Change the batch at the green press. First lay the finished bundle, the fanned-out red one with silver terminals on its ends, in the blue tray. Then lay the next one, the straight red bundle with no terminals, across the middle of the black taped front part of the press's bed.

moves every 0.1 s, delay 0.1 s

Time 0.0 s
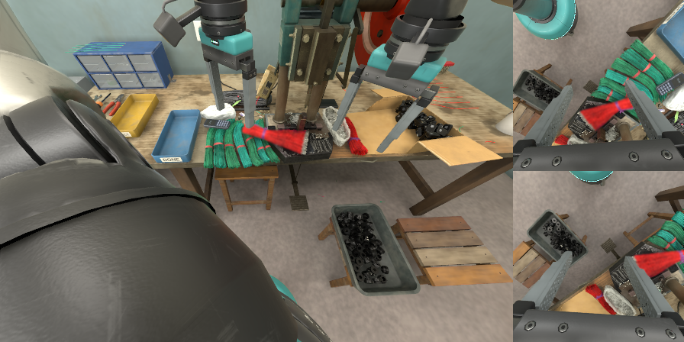C552 R551561315500600500427500568080e582511256 L488558330500600501427500568080e422501314

hold
R500502500 L500502500
R500507500e500507500 L500507500e500507500
R500515500e500515500 L500515500e500515500
R500521500e500521500 L500521500e500521500
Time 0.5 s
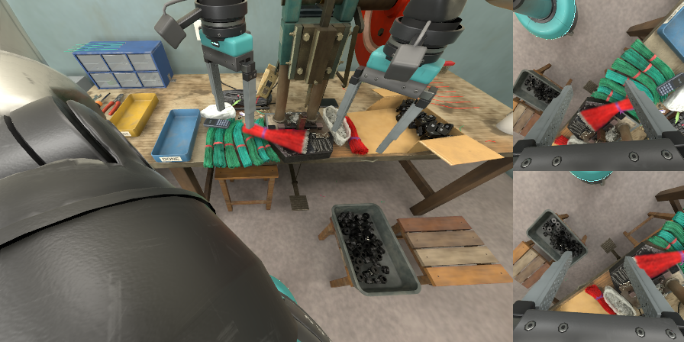C552 R551562315500600500427500568080e582511256 L488559330500600501427500568080e422501315

R500526500e501524500 L500526500e500524501
R500525500e501523500 L500525500e500523501
R500522500e500521500 L500522500e500521500
R500521500e500521500 L500521500e500521500
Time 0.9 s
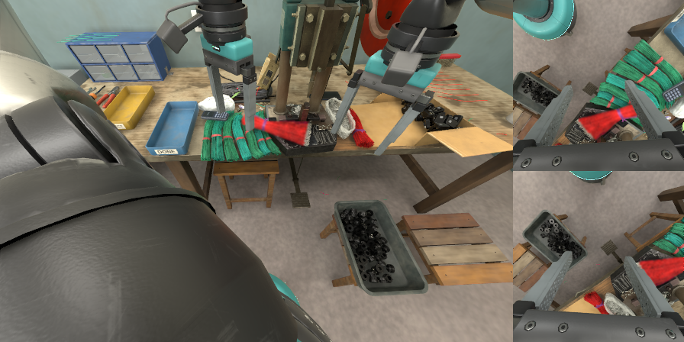C552 R551563315500600500427500568080e582511256 L488560330500600501427500568080e422502315

R500521500e500521500 L500521500e500521500
R500520500e500520500 L500520500e500520500
R500519500e500520500 L500519500e500520500
R500519500e500519500 L500519500e500520500
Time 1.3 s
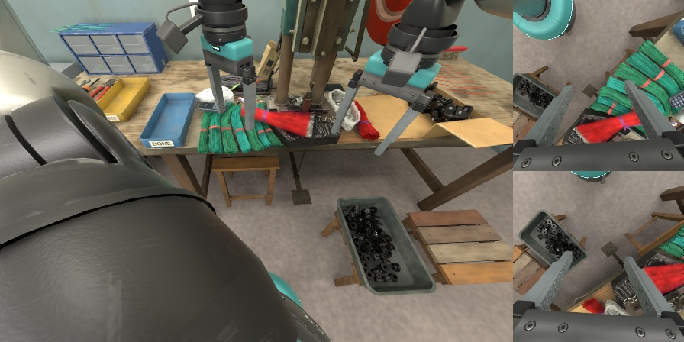C552 R551563315500600500427500568080e582512256 L488560330500600501427500568080e422502315

R500519500e500519500 L500519500e500520500
R500519500e500519500 L500519500e500519499
R500516500e499519500 L500516500e500518499
R500510500e499513500 L500510500e500513499
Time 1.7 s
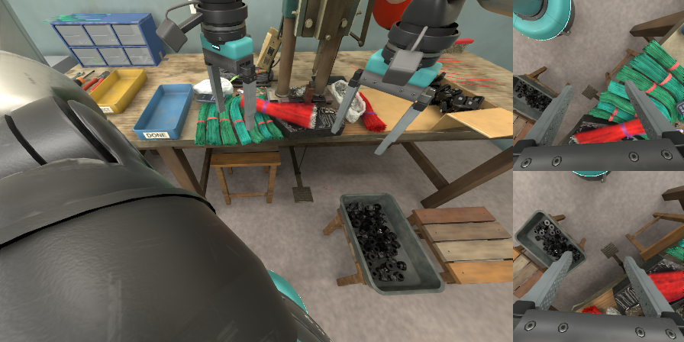C552 R551562315500600500427500568080e582511256 L488559330500600501427500568080e422501315

hold
hold
L500500500
hold
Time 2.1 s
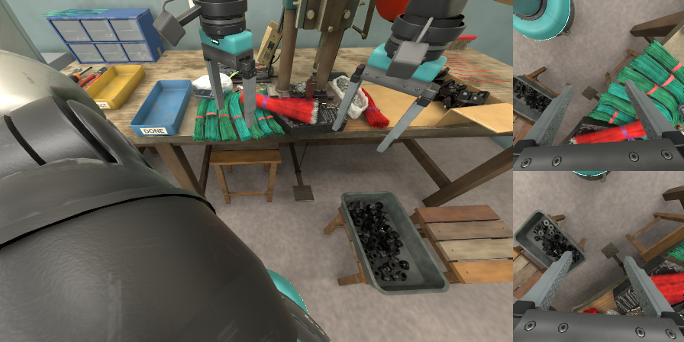C552 R551561315500600500427500568080e582510256 L488558330500600501427500568080e422501314

hold
R503500495 L500501500500498500478
R507500488 L501501501501495499500
R512499477 L501501501502490499500
R516498468 L501501502502486499500
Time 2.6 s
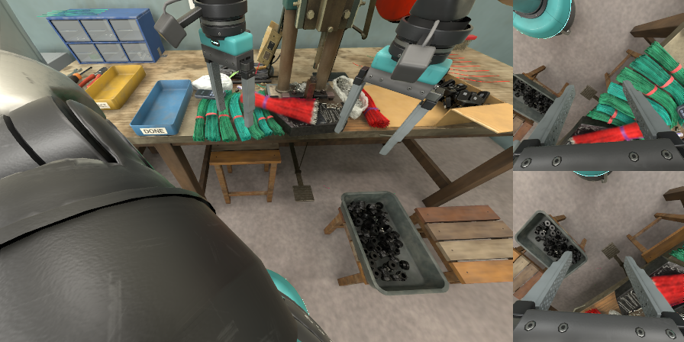C552 R553561311500600500427500568080e587511252 L488559331501600502423500564064e422501314

R520498462 L502500503503484498500
R522498458 L503501504503483498500
R522498456 L503501504503482498500
R522498456 L504501505503482498500
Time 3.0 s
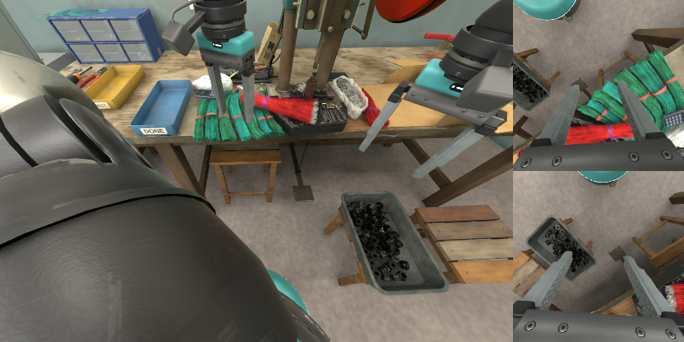C552 R561560295500600500427500568080e598511236 L489559332503600506410500543058e422500313

R522498457 L504501506503482498500
R522498457 L504501507503482498500
R521498459 L505501508503482498500
R518498465e508502461 L506501508503483498500
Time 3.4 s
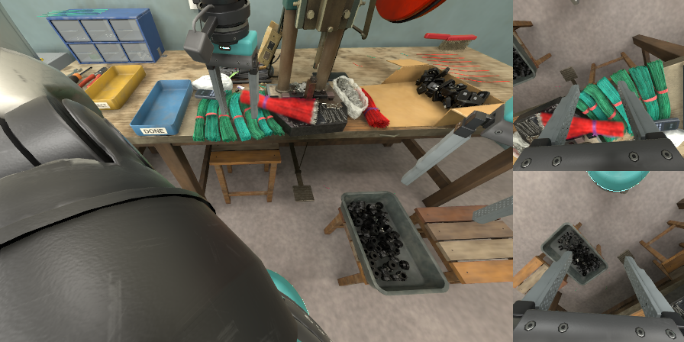C552 R571559276500600501427499568080e605513217 L491559335504599511402501518058e424496313

R514499474e504499470 L507501509503482498500
R509499483e502500481 L507500510503482498500
R504500492 L508501512503482498500
R501500498 L509501514503483498500
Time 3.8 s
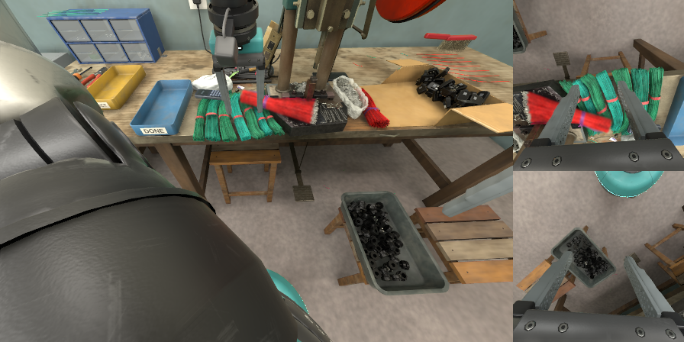C552 R576559266500600500427500568080e606513208 L494559339503599516400504491058e428491313

L511501515503483498500
L512500516503482497500
L513500519503482497500
L514501521503482498500
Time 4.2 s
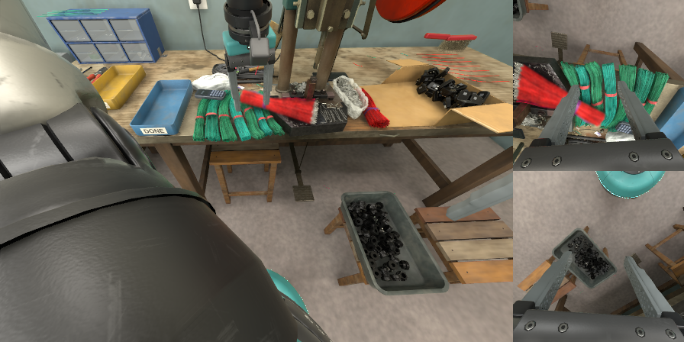C552 R576559266500600500427500568080e606513208 L499560345501598521406508466058e436485314

L515501522503482498500
L516501523503482498500
L516503523503483498500
L516504522503483498500e524501510
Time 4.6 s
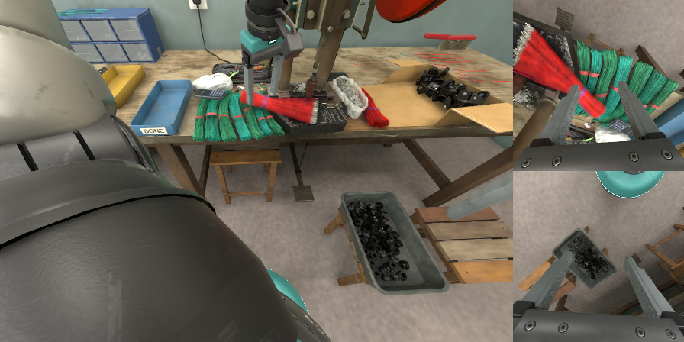C552 R576559266500600500427500568080e606513208 L505560355497597525419512442058e449481317

L515506522503482497500e520508513
L513508522503483497500e518511513
L510512520503484498500e516512513
L507514516503485499500e513513512
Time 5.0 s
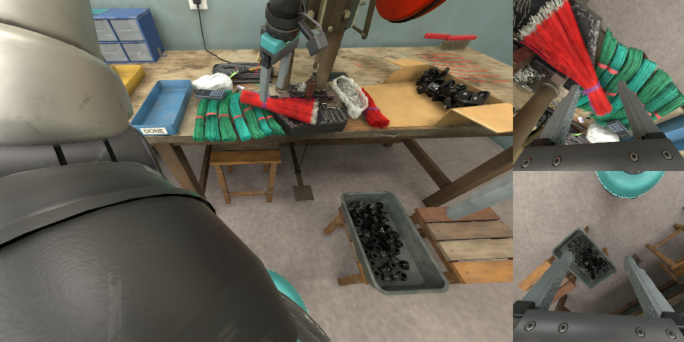C552 R576559266500600500427500568080e606513208 L511563365494596527437518424058e457485323

L503513511502489499500e508512509
L501510507502493499500e503509506
L500505504501496499500
L500502501
